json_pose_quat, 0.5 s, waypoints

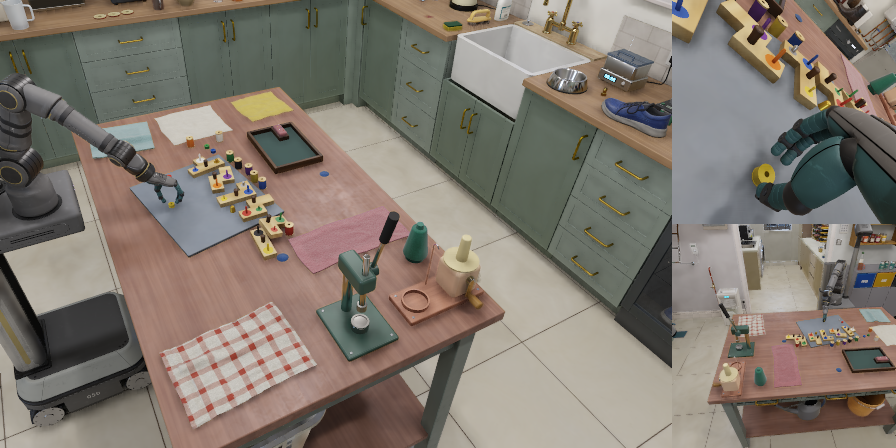R 444 -228 37, 0 0 -100, 93 -37 0, 28, tips 13 19 104, 20 60 106, 6 60 105. Base. Camera 243 -1625 1084, 39 65 -65, 88 -48 4
{"arm": {"position": [0.444, -0.228, 0.037], "rotation": [0.000, 0.828, 0.560, 0.000], "gripper": 0.028, "thumb": [0.013, 0.019, 0.104], "index": [0.020, 0.060, 0.106], "middle": [0.006, 0.060, 0.105]}, "base": [0.000, 0.000, 0.000]}

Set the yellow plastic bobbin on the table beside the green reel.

{"arm": {"position": [0.444, -0.228, 0.023], "rotation": [0.003, 0.827, 0.562, 0.002], "gripper": 0.027, "middle": [0.006, 0.059, 0.105]}, "base": [0.000, -0.001, 0.000]}
